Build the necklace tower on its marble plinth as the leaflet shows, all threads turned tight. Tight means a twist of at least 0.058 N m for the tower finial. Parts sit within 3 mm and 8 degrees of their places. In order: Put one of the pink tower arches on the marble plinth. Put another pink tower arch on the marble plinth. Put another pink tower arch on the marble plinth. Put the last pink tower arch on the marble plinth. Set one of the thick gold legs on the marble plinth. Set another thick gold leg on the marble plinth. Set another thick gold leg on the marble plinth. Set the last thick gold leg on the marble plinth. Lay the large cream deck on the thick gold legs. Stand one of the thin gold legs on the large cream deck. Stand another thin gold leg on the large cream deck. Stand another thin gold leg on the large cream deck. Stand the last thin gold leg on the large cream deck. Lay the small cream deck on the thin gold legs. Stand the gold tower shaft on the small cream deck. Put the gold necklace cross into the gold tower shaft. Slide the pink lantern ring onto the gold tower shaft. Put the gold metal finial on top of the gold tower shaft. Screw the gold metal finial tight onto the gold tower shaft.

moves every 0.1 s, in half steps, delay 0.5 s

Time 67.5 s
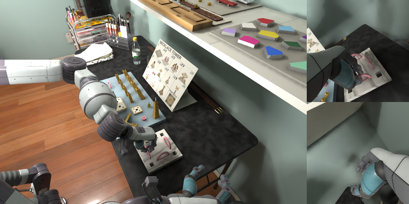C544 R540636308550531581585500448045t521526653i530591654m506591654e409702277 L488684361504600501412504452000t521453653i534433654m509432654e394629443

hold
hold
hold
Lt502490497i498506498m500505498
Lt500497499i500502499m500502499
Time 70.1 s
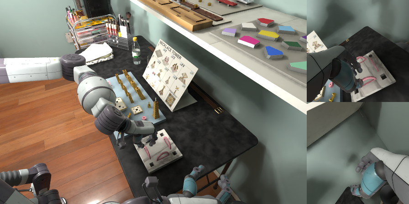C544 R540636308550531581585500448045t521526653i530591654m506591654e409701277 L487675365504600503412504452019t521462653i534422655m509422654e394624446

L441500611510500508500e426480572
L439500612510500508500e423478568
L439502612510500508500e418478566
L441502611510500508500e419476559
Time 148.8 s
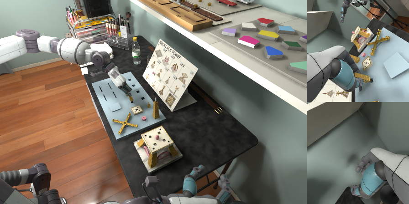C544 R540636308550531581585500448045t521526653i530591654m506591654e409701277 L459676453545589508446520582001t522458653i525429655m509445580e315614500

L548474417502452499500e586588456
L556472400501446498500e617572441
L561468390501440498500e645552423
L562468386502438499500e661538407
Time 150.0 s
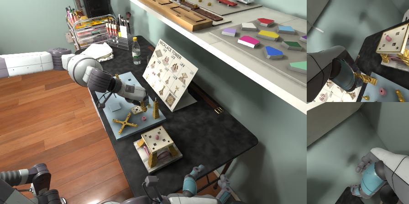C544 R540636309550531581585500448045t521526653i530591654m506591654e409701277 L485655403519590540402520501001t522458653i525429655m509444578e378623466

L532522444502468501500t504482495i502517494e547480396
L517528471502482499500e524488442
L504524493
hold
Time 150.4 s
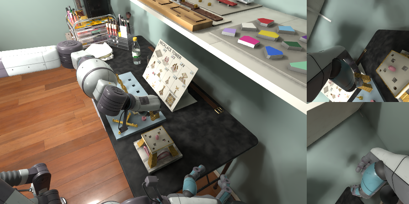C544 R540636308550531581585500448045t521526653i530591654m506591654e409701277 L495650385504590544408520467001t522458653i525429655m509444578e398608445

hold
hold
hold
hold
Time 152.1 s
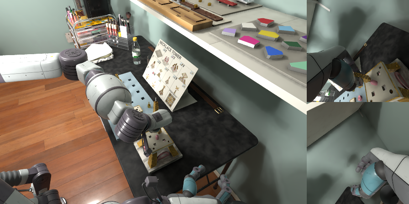C544 R540636308550531581585500448045t521526653i530591654m506591654e409701277 L502658373492590543417518447001t523458653i524428655m509444578e409608423

hold
L500504500
hold
L500500500
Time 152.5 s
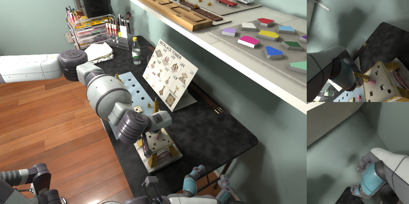C544 R540636308550531581585500448045t521526653i530591654m506591654e409701277 L502660373492590543417518447001t523458653i524428655m509444578e409609423

hold
hold
hold
hold
hold
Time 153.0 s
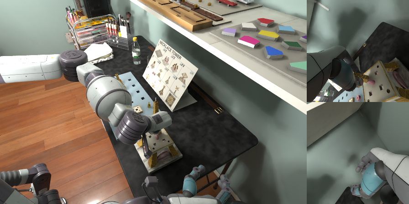C544 R540636308550531581585500448045t521526653i530591654m506591654e409701277 L502660372492590543417518447001t523458653i524428655m509444578e409609423

Lt502484495
Lt501492498i501509498
Lt501500500i500499500
Lt500501500
hold
Lt500501500i500500499
Li500499500
Lt500505500i499494500m500500502
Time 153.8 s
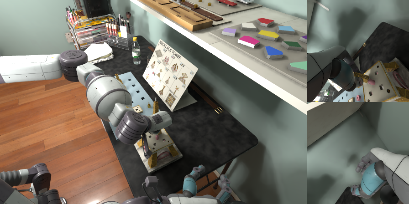C544 R540636308550531581585500448045t521526653i530591654m506591654e409701277 L502660372492590543417518447003t523458653i524427656m509444578e409609423

Lt500506500i499493500m500501506
Lt499504500i499495500m500504507
Lt499499500i500501500m500501512
L500488500t499494500i500505500
L500468500t499497500i500503500m500500503
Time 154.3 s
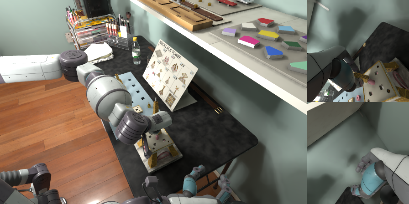C544 R540636308550531581585500448045t521526653i530591654m506591654e409701277 L502660372492590543417518447005t522460653i524425655m509444578e409609423

L499444502t500504500i499495500m500500502
L496426507t500507500i499492500e501450512
L484428531498500499500e489430542
L466448565e469442579
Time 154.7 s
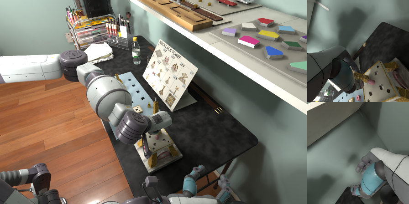C544 R540636308550531581585500448045t521526653i530591654m506591654e409701277 L502660373492590543417518447008t521463653i523422655m509446591e409609423

L448476599495500497500e451476609
L438500616493500498500e437504621
L435512621491500498500e422514627
L435520621493500498500e418516618
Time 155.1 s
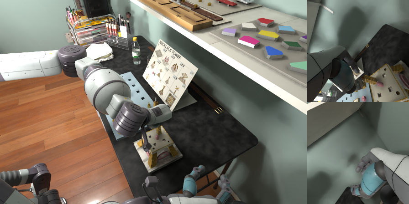C544 R540636308550531581585500448045t521526653i530591654m506591654e409701277 L501647374493590543417518447016t521467653i523416655m509446593e408600427

L435520619493498498500e409520614
L433522620493498498500e406518604
L433522620493500498500e397516600
L435522621493500498500e393514593
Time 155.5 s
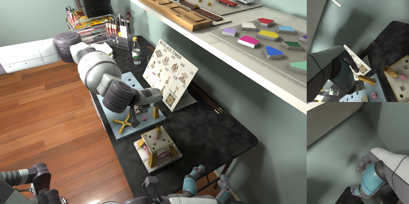C544 R540636309549531581585500448045t521526653i530591654m506591654e409701277 L491644393495592540417519447017t521468653i523416655m509446593e400597444

L435520619493500498500e387514587
L435522619493500498500e383512579
L435520619493500496500e375514573
L435522619493500496500e372528564
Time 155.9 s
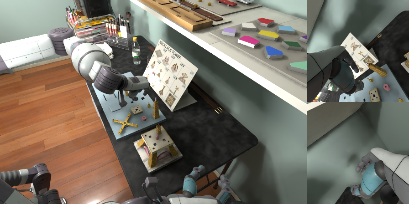C544 R540636308549531581585500448045t521526653i530591654m506591654e409701277 L479648417498593536418518446017t521468653i523416655m509446593e382601467

L435520619493500496500e371528553
L435522619493500498500e373522545
L435518621493500496500e372506539
L435522619493500496500e372500533
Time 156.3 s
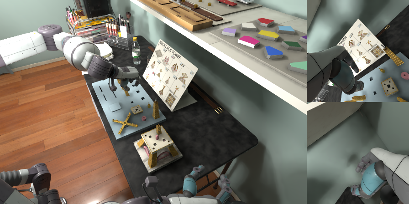C544 R540636308549531581585500448045t521526653i530591654m506591654e409701277 L466653441500595531418518446017t521468653i523416655m509446593e360603485

L435522619495500495500e378504523
L435524619495500495500e382502515
L437534612493500496500e391506509
L443542604e404506505
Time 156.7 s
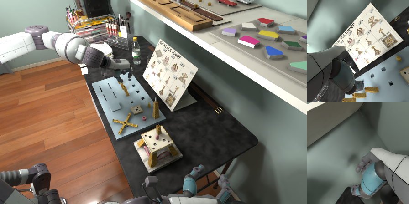C544 R540636308549531581585500448045t521526653i530591654m506591654e409701277 L453657465502596527418517445017t521468653i523415655m509446593e334608496

L457548578495500497500e432512500
L475550546e460514498
L491534519
L497518505
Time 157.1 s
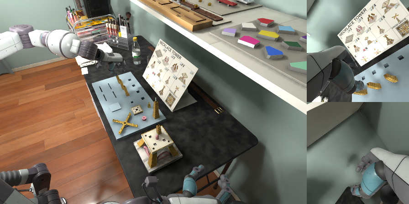C544 R540636308549531581585500448045t521526653i530591654m506591654e409701277 L440662489505597523419517445017t521468653i523415655m509446593e309609502

hold
hold
L500500500
L500504500
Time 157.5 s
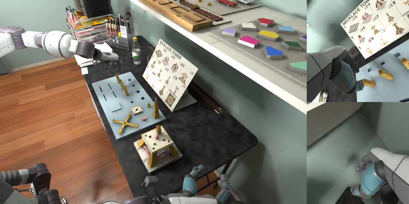C544 R540636308550531581585500448045t521526653i530591654m506591654e409701277 L433671502507598520419517444017t521468653i523415655m509446593e294610502

L501522502500502500500
L501540502t500497500i500503500
L501550502502502499500t501495499i501505499m500500499
L501546502t501490498i502510498m500500497
L501528502t500499500i500501500m499500500
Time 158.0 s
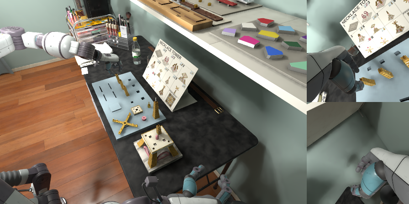C544 R540636308550531581585500448045t521526653i530591654m506591654e409701277 L433672503507598520419517444017t521468653i523415655m509446593e294611502

L500510500
Lm500500502
Lt500500501i500501500
Lt500496500i501505500
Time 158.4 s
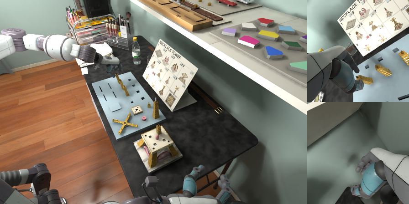C544 R540636308550531581585500448045t521526653i530591654m506591654e409701277 L433678503507598520418517445013t521465653i523418655m509446593e294614502

Lt500494500
Lt500494500i501505500
Lt500495500i500505500
Lt500498500i500505500
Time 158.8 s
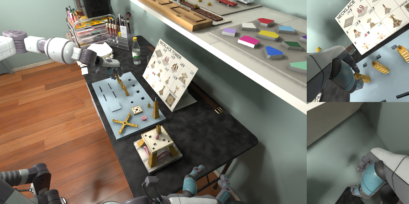C544 R540636308550531581585500448045t521526653i530591654m506591654e409701277 L433682503507598520418517445011t521464653i523420655m508446593e294616501

Lt500495498i500504498m500500499
Lt501488496i502510496m500500497
Lt502481494i503516494m500501496
Lt502482494i503517494m500500496
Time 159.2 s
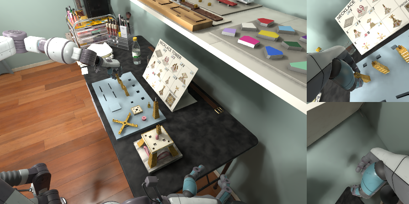C544 R540636308550531581585500448045t521526653i530591654m506591654e409701277 L433682503507598520418517445003t522459653i524425655m509446593e294616501

Li503518494m500500496
Lm500500496
Lm500500496
Lm500500496
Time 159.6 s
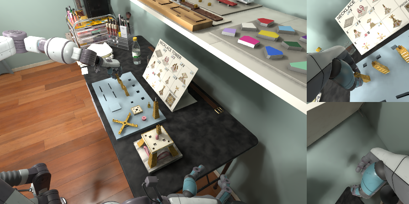C544 R540636308550531581585500448045t521526653i530591654m506591654e409701277 L433682503507598520418517445001t521457653i524426655m509446592e294616501

hold
Lm500500496
L500494500
L500486500
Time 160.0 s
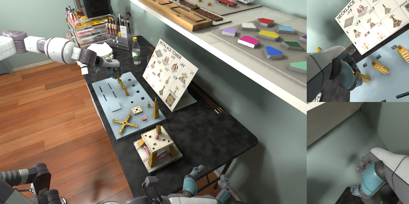C544 R540636308550531581585500448045t521526653i530591654m506591654e409701277 L433682503507598520418517445000t522456653i525427655m509446586e294616501

L500474500m500498498e497484503
L500462500e499476504
L504438493e505470505
L514412482e512468505
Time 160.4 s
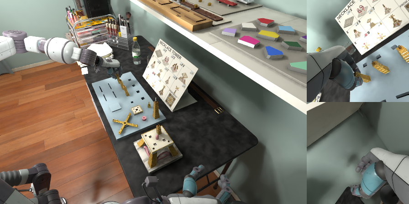C544 R540636308550531581585500448045t521526653i530591654m506591654e409701277 L433682503507598520418517445000t522456653i525427655m509446582e294616501

L531398461e536464505
L547404437e561466504
L564420416e587476499
L573438404e604484493
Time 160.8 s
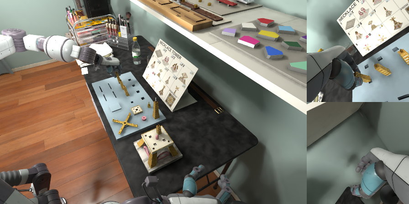C544 R540636308550531581585500448045t521526653i530591654m506591654e409701277 L433676503507598521418518445000t522456653i525427655m509444579e294612502

L578454398e611484489
L578464396e617490481
L577466394e619492474
L577464392e618488468
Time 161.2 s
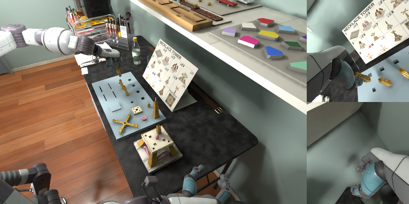C544 R540636308550531581585500448045t521526653i530591654m506591654e409701277 L438659496508598520418518445000t521456653i525427655m509444579e300607503

L576468390e618488462
L574468389e615484457
L569466386e611484451
L567464387e608482446
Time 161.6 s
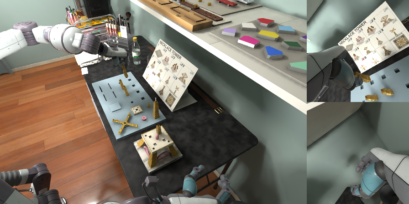C544 R540636308550531581585500448045t521526653i530591654m506591654e409701277 L453649476507598520418517445000t522456653i525427655m509444579e321604500

L564468383e604482441
L562468384e601478435
L557466383e597478430
L554468380e594480425
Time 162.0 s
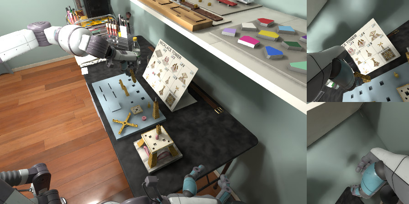C544 R540636308550531581585500448045t521526653i530591654m506591654e409701277 L470641451507598520418517445000t522456653i525427655m509444579e351600490

L552466378e590478420
L550466377e585478415
L548468377e583478407
L545468376499500498500e574476407
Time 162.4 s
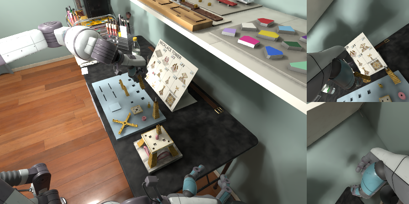C544 R540636308550531581585500448045t521526653i530591654m506591654e409701277 L482635427507598520418517445000t522456653i525427655m509444579e372596477

L545482376e568454405
L545500376e562424398
L541536392e550446408
L532574411e543506422
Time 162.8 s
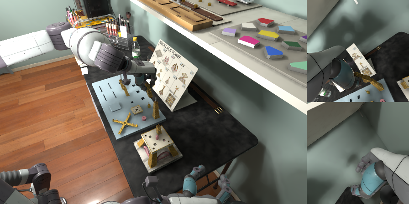C544 R540636308550531581585500448045t521526653i530591654m506591654e409701277 L492628403507598520418517445000t522456653i525427655m509444579e389592459

L521606440e532560448
L514622467e517586472
L507602488t503483494
L500578494
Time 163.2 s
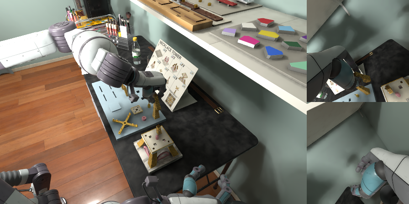C544 R540636308550531581585500448045t521526653i530591654m506591654e409701277 L501626378507598520418517445000t522456653i525427655m509444579e402581439

L498544499
hold
L501504502
hold
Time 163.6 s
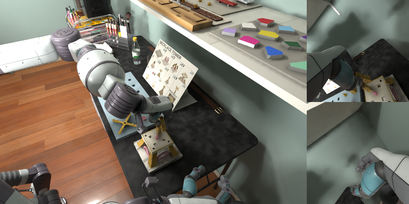C544 R540636308550531581585500448045t521526653i530591654m506591654e409701277 L505646367507598520418517445000t522456653i525427655m509444579e406594432

L500500500
L500500500
L498504501499498498500
L498510501499496498500
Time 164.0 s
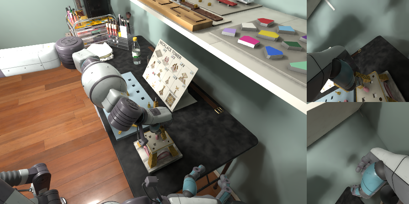C544 R540636308550531581585500448045t521526653i530591654m506591654e409701277 L505654366507598520418517445000t522456653i525427655m509444579e406598431

L498512501501496496500
L500512500501496496500
L500512500
L500510500
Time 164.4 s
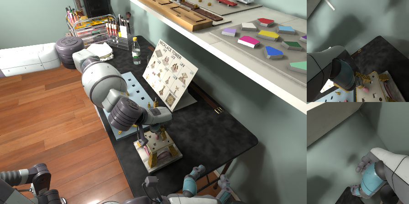C544 R540636308550531581585500448045t521526653i530591654m506591654e409701277 L505655366508598520419518445000t522456653i525427655m509444579e406598432

L500510500e498514501
L500510500e499524498
L500510500e498532499
L500510500e499524498
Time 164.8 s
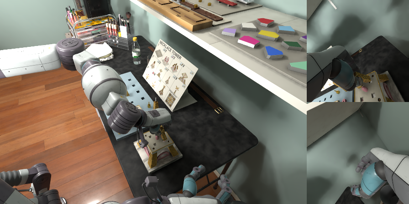C544 R540636308550531581585500448045t521526653i530591654m506591654e409701277 L505657366510598520420520443000t522456653i525427655m509444579e406600431

L500510500e499514498
hold
R500500500 L500500500
L500500500
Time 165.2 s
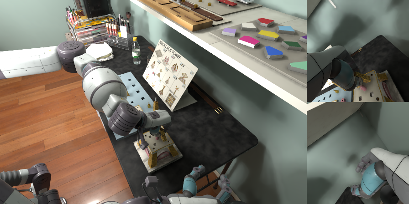C544 R540636308550531581585500448045t521526653i530591654m506591654e409701277 L505659366509598520420519443000t522456653i525427655m509444579e406604431

hold
hold
hold
hold
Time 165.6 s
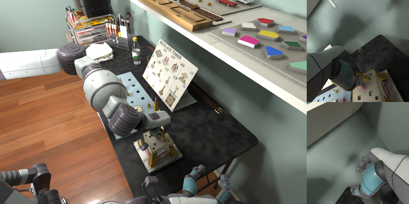C544 R540636308550531581585500448045t521526653i530591654m506591654e409701277 L505660366510598520420520443000t522456653i525427655m509444579e406606431

Lt503487496i502514495
Lt501495499i500506499
Lt500501500i500499500
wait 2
Lt500501500i500499500
Lt500502500i500498500
Lt500504500i499496500
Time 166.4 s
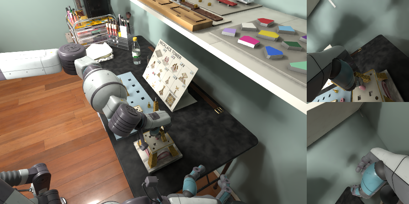C544 R540636308550531581585500448045t521526653i530591654m506591654e409701277 L505660366510598520420520443003t522458653i524425655m509444579e406606431

hold
Lt500503500m500501506
L500498500t500499500i500502500m500502514
L500484500t500495500i500505500
L500464500t500502500i499499500
L499440502t500507500i499493500
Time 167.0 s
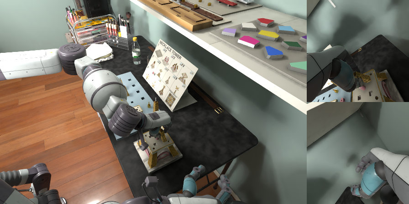C544 R540636308550531581585500448045t521526653i530591654m506591654e409701277 L505660366510598520420519443006t522460653i524423655m509444579e406606431

L496426507501498502500t500508500e502458506
L484434531499488502500t500505500e495462518
L470454558499478504500e486456533
L457480586497468505500e478458547
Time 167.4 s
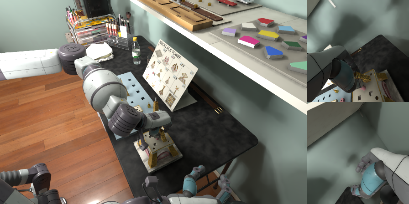C544 R540636308550531581585500448045t521526653i530591654m506591654e409701277 L505658366510598520420519443004t522460653i524424655m509446592e406604431

L448498605497462505500e470470558
L442512613496458507500e468472558
L443518617496456507500e464476559
L442520615496456507500e463456556
